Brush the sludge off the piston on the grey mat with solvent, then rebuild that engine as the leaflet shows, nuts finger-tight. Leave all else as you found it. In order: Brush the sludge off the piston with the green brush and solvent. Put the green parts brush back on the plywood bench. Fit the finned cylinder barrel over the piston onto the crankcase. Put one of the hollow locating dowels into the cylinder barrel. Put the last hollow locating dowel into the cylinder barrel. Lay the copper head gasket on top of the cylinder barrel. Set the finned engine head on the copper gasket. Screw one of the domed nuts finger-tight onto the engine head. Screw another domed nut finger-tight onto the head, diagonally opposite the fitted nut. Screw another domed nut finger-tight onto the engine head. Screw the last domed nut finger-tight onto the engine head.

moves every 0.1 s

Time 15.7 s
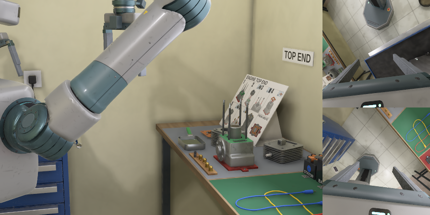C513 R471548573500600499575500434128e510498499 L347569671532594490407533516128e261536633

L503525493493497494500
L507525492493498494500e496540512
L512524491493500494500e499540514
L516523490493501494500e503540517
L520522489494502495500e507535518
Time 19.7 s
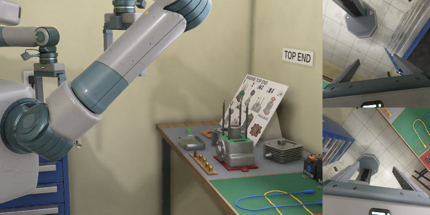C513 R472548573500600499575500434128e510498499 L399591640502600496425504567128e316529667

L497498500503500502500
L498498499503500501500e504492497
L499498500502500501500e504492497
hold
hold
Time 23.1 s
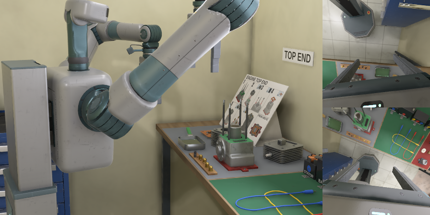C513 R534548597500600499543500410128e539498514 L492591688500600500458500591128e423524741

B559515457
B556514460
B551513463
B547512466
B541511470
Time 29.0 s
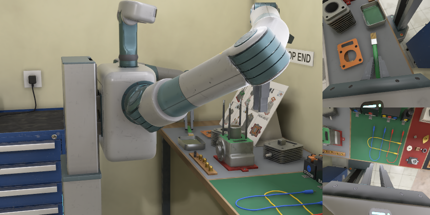C513 R570573559500600500522500403024e549526479 L533641769501587450400500497017e452569779

L503451459
L505452438
L507458422
R499500498 L506467422502510500500
L503477431507526499500
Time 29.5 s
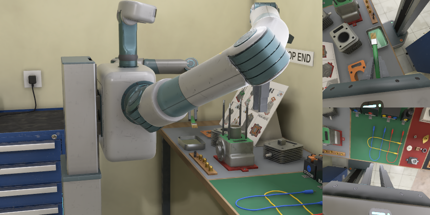C513 R570573559500600500522500403024e549526479 L536624743499588452400500502017e450568779

L500485445512543497500
L499490456516556495500e558467498
L500491464517563491500e559467494
L501491467517566488500e553469492
L503491468514566484500e542475491
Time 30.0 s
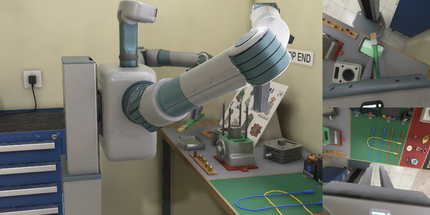C513 R570573558500600500522500403024e549526479 L536620726482597483433500574017e472556778

L506491467511566481500e531480492
L508491465507566479500e520485494
L508491463503567479500
L508490461499567479500
R499499500 L508490458495567479500
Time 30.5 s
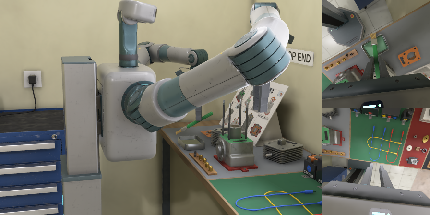C513 R570573558500600500522500403024e549526479 L540617712505600498522500598017e480550776

L507490457491566480500
L505489456487565482500e485512504
L504490463488554486500
L502493476491534491500
hold
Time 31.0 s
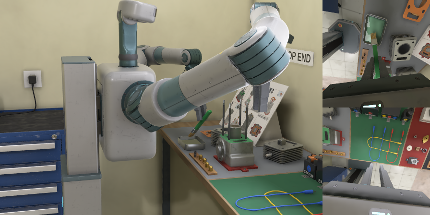C513 R570573558500600500522500403024e549526479 L542613697517595475583500556017e476554778

hold
hold
hold
L499505503
L500512505
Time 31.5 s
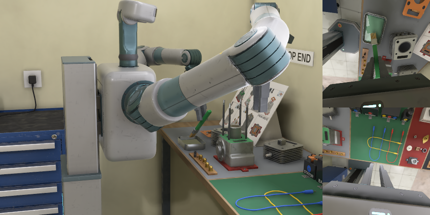C513 R570573558500600500522500403024e549526479 L542614697517595474584500554017e475555778

L500520505
L500524503501500500500
L499522501
L499517500
L498510503
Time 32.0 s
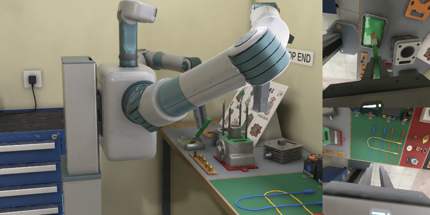C513 R570573558500600500522500403024e549526479 L543623698517595474584500554017e474558778

L498504506
L499501499
L501499490
L501498490
L499494498
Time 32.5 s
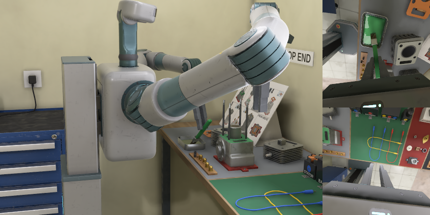C513 R570573558500600500522500403024e549526479 L543623697517595475584500554017e476558778

L498481503
L498466504e495487499
L499455501500501500500e499481498
L500448499500503500500e503478496
L501438496500506500500e507473494
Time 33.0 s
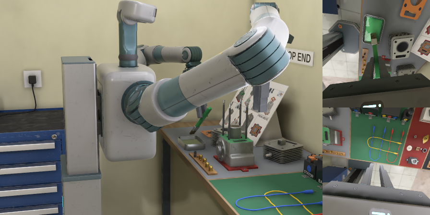C513 R570573558500600500522500403024e549526479 L543609698516595474585500553017e474554778

L502428493500508500500
L504419489500509500500
L506416483500510500500
L511418474500510500500e534452478
L516423465500510501500e541449472
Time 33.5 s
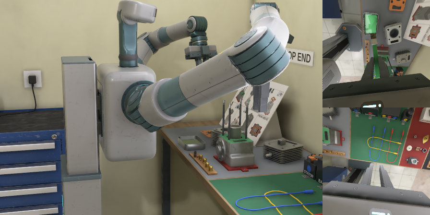C513 R570573558500600500522500403024e549526479 L546576692513595472591500542017e482539773

L523433454500510500500e549448465
L529445444500510500500e555452459
L534461435499510500500e560458454
L537478429499509500500e563466450
L539493425499509500500e563475448
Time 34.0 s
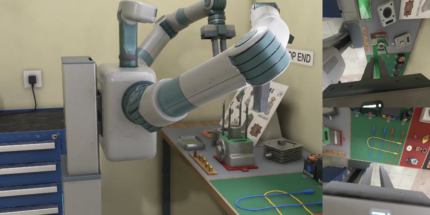C513 R570573558500600500522500403024e549526479 L559558668508595471596501528017e504519756

L539506425499508499500e562483447
L538521428e558492449
L535534434e554501453
L529550446e546511464
L522560460e539520475
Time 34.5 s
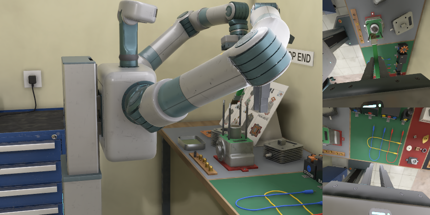C513 R570573558500600500522500403024e549526479 L574569640506595471597501522017e528515736

L513560476499500499500e528523487
L506552488e519522496
L501534496
hold
hold
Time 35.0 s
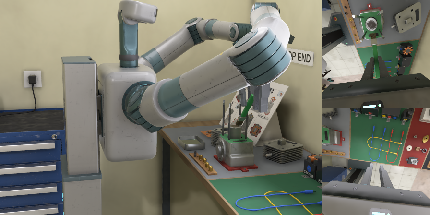C513 R570573558500600500522500403024e549526479 L577586635506595470597501522017e535522733

hold
hold
hold
hold
hold
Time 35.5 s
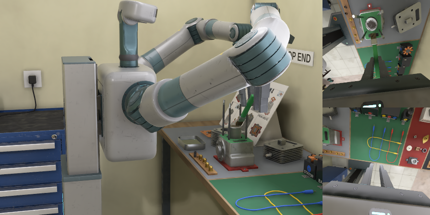C513 R570573558500600500522500403024e549526478 L577586635506595470597500522017e535522733

L498500503
hold
hold
hold
hold
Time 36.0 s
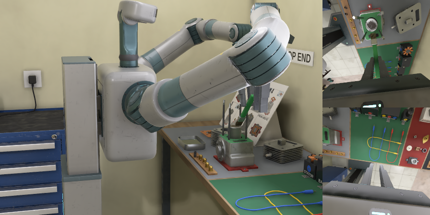C513 R570573558500600500522500403024e549526478 L577586636507595470597500522017e535522733

L497503506
L496508510
L495510512
L496508511
L498504515
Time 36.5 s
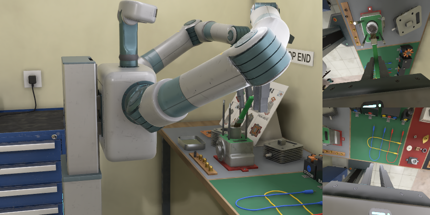C513 R570573558500600500522500403024e549526479 L576588639507595470597500522017e534524736

L498504520
L497503526
L496503527
L497502513e494503508
L500502495
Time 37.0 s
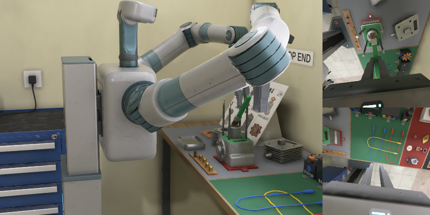C513 R570573558500600500522500403024e549526479 L575589647507595470597500522017e530527742

L502502479
L502501474
L496500487
L489500504
L486500519
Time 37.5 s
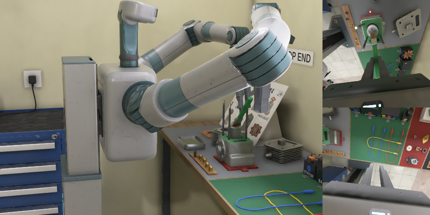C513 R570573558500600500522500403024e549526479 L574589642507595471597500522017e533525738

L488500524499500500500
L494501511e494502508
L500501494
L505501480
L507501475
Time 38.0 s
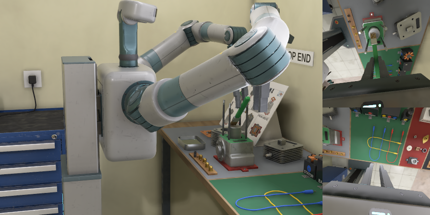C513 R570573558500600500522500403024e549526479 L574589643506596471597500522017e531525740

L506500489
L504500508
L500500523
L497500527e486508520
L498501512e494503508
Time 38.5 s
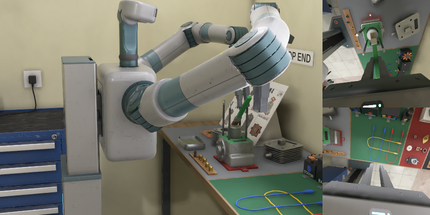C513 R570573558500600500522500403024e549526479 L575589647507595470597500522017e531526741

L501501494
L503501479
L503500475
L497500488
L490500505
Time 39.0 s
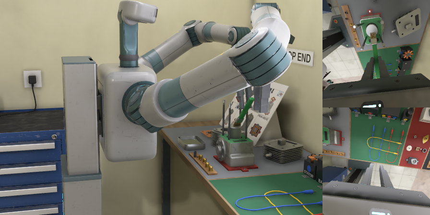C513 R570573558500600500522500403024e549526479 L576589641506596471597500522017e534525737

L487500520
L489500525e484506521
L494500512e493502508
L500501494e505498494
L504501479e514496483
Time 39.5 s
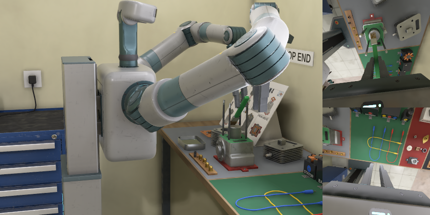C513 R570573559500600500522500403024e549526479 L573589646507595471597500522017e530525741

L507499472
L507494474
L507489478
L504489486
hold
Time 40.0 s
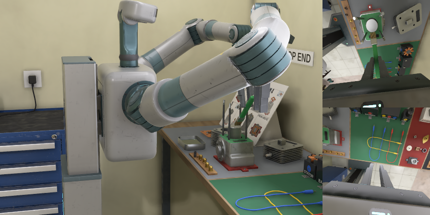C513 R570573558500600500522500403024e549526479 L576587636506595470597500522017e535523733

hold
hold
hold
L498503507
L497506511
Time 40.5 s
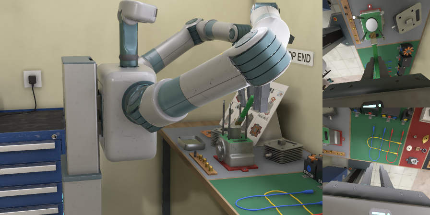C513 R570573558500600500522500403024e549526479 L576587636507595470597500522017e536523733

L496508513
L496507512
L498504515
L499502520e490505515
L497501526
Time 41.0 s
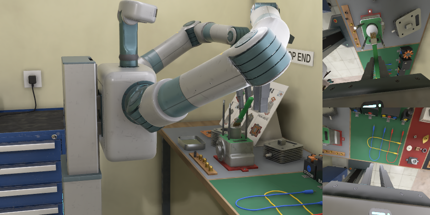C513 R570573558500600500522500403024e549526478 L576589642507595470597500522017e533525738

L496500526
L497500512
L500500494
L503501479
L502500474
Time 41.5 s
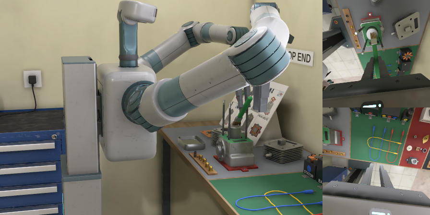C513 R570573558500600500522500403024e549526479 L576589644506595471597500522017e532526740

L496500487
L489500505e493500508
L486500521
L488500525
L494500511
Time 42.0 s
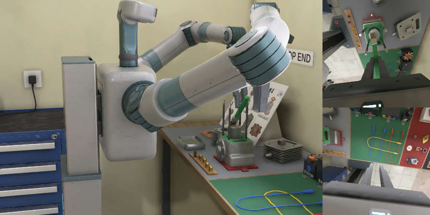C513 R570573558500600500522500403024e549526479 L573589646507595470597500522017e530525741

L501500493
L505501479
L507499473
L507494474e514493479
L507489478
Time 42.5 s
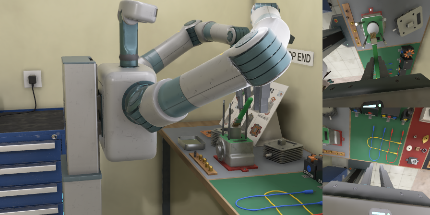C513 R570573558500600500522500402024e549526479 L575589639506595471598501522017e534524736

L505489486
hold
hold
hold
hold
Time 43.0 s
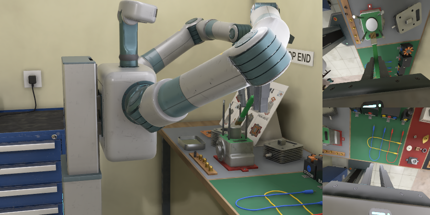C513 R570573558500600500522500403024e549526479 L576587636506595470597500522017e535522733

L497477508
L494457517
L488444536e470485522
L481448555e459490534
L476461572501496500500e450498545
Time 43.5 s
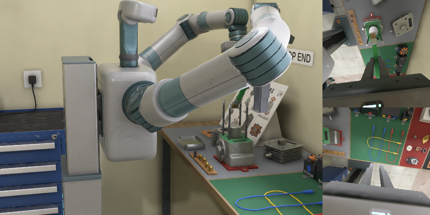C513 R570573558500600500522500403024e549526478 L573570648507595470597500523017e527518739

L473475582503490501500e446505548
L473487587506479503500e442504545
L473494589509468504500e441502538
L472499590511460506500e443501532
L471500591511456507500e446503527
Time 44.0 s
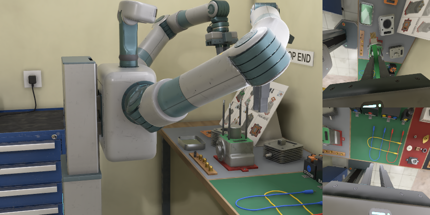C513 R570573558500600500522500403024e549526478 L563566679512597480586500551017e503519757

L471500591511455509500e451506524
L470500591510455510500e455509521
L470500591508455512500e460513519
L469501590507455512500e463515518
L468501589505455513500e465518517
